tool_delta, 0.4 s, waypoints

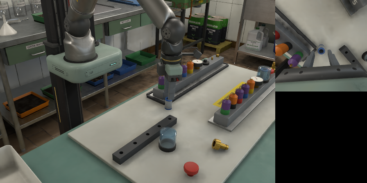R 111 465 842, 0 100 0, 17 0 -99, 42. Camera 542, 0 48 88, 100 0 0

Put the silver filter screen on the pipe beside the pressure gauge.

R499500536500500500500
